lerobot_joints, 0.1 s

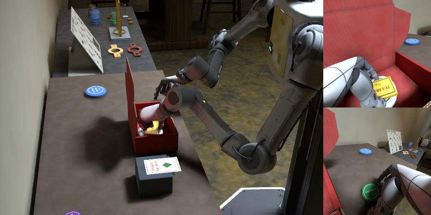R joints 22 45 -64 123 -5 -95 134, 527 -214 28, 33 24 -91, 58 -81 0, 57, tips 10 1 134, 17 101 136, 7 47 80, -11 44 71. L joints 21 16 -43 109 7 -72 65, 589 10 44, 1 -39 -92, -100 -3 0, 37, tips 12 -8 134, 17 -73 136, 7 -48 68, -11 -46 60. Torso joints 749. Base. Camera 586 1376 948, -3 -86 -51, -100 3 1
{"right_j1.pos": 21.9, "right_j2.pos": 44.9, "right_j3.pos": -64.0, "right_j4.pos": 123.4, "right_j5.pos": -4.6, "right_j6.pos": -95.4, "right_j7.pos": 134.0, "right_grip.pos": 55, "right_thumb_x.pos": 10.4, "right_thumb_y.pos": 0.5, "right_thumb_z.pos": 134.0, "right_index_x.pos": 16.5, "right_index_y.pos": 101.4, "right_index_z.pos": 135.8, "right_middle_x.pos": 6.8, "right_middle_y.pos": 46.6, "right_middle_z.pos": 79.8, "right_ring_x.pos": -11.1, "right_ring_y.pos": 43.7, "right_ring_z.pos": 71.2, "left_j1.pos": 20.9, "left_j2.pos": 16.4, "left_j3.pos": -42.7, "left_j4.pos": 108.8, "left_j5.pos": 7.0, "left_j6.pos": -72.4, "left_j7.pos": 64.7, "left_grip.pos": 35, "left_thumb_x.pos": 11.6, "left_thumb_y.pos": -8.0, "left_thumb_z.pos": 133.9, "left_index_x.pos": 17.0, "left_index_y.pos": -73.5, "left_index_z.pos": 136.0, "left_middle_x.pos": 7.0, "left_middle_y.pos": -48.4, "left_middle_z.pos": 68.2, "left_ring_x.pos": -10.9, "left_ring_y.pos": -46.3, "left_ring_z.pos": 60.2, "t1.pos": 749.1, "forward.pos": 0.0, "left.pos": 0.0, "turn_left.pos": 0.0}

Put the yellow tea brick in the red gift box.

{"right_j1.pos": 23.2, "right_j2.pos": 43.7, "right_j3.pos": -64.9, "right_j4.pos": 120.7, "right_j5.pos": -4.4, "right_j6.pos": -94.3, "right_j7.pos": 134.7, "right_grip.pos": 50, "right_thumb_x.pos": 11.4, "right_thumb_y.pos": 4.6, "right_thumb_z.pos": 134.0, "right_index_x.pos": 16.5, "right_index_y.pos": 98.4, "right_index_z.pos": 135.8, "right_middle_x.pos": 6.8, "right_middle_y.pos": 47.0, "right_middle_z.pos": 80.0, "right_ring_x.pos": -11.1, "right_ring_y.pos": 43.7, "right_ring_z.pos": 71.3, "left_j1.pos": 21.8, "left_j2.pos": 16.7, "left_j3.pos": -42.6, "left_j4.pos": 110.3, "left_j5.pos": 7.8, "left_j6.pos": -74.2, "left_j7.pos": 65.1, "left_grip.pos": 35, "left_thumb_x.pos": 11.7, "left_thumb_y.pos": -7.8, "left_thumb_z.pos": 133.9, "left_index_x.pos": 17.2, "left_index_y.pos": -74.2, "left_index_z.pos": 135.9, "left_middle_x.pos": 7.0, "left_middle_y.pos": -48.4, "left_middle_z.pos": 68.1, "left_ring_x.pos": -10.9, "left_ring_y.pos": -46.0, "left_ring_z.pos": 60.0, "t1.pos": 749.5, "forward.pos": 0.0, "left.pos": 0.1, "turn_left.pos": 0.0}
